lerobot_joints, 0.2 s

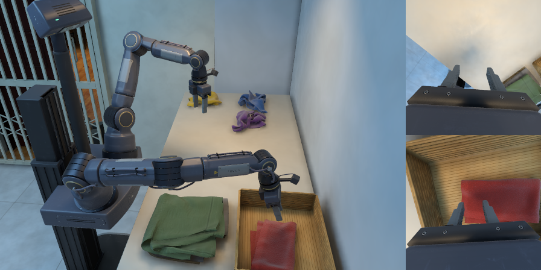R joints 6 74 43 34 -69 70 26, 749 -173 101, 31 -3 -95, -10 -100 0, 40. L joints 48 16 62 95 -34 84 59, 418 277 282, 0 0 -100, 65 -76 0, 59. Torso joints 484. Base. Camera 586 -1086 973, -10 85 -52, 99 11 -1
{"right_j1.pos": 6.1, "right_j2.pos": 73.8, "right_j3.pos": 43.2, "right_j4.pos": 34.2, "right_j5.pos": -69.1, "right_j6.pos": 70.3, "right_j7.pos": 26.2, "right_grip.pos": 37, "left_j1.pos": 48.5, "left_j2.pos": 15.7, "left_j3.pos": 62.3, "left_j4.pos": 94.7, "left_j5.pos": -33.6, "left_j6.pos": 84.0, "left_j7.pos": 59.1, "left_grip.pos": 54, "t1.pos": 484.5, "forward.pos": 0.0, "left.pos": 0.0, "turn_left.pos": 0.0}

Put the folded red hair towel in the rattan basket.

{"right_j1.pos": 4.3, "right_j2.pos": 74.0, "right_j3.pos": 42.9, "right_j4.pos": 32.9, "right_j5.pos": -68.8, "right_j6.pos": 71.3, "right_j7.pos": 26.7, "right_grip.pos": 37, "left_j1.pos": 48.5, "left_j2.pos": 15.7, "left_j3.pos": 62.3, "left_j4.pos": 94.7, "left_j5.pos": -33.6, "left_j6.pos": 84.0, "left_j7.pos": 59.1, "left_grip.pos": 54, "t1.pos": 484.4, "forward.pos": 0.0, "left.pos": 0.1, "turn_left.pos": 0.0}
